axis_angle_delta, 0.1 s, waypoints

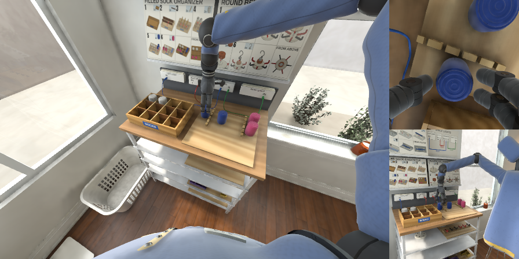R 754 -69 88, 1 0 -100, -99 13 -1, 56, tips 0 -40 177, 15 38 178, -15 38 178. Camera 137 -4 547, 68 0 -73, 0 -100 0

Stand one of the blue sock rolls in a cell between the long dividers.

position: 0.0 0.0 0.0; gripper: 4.6; thumb: 0.0 0.5 0.0; index: 0.0 -0.5 0.0; middle: 0.0 -0.5 0.0
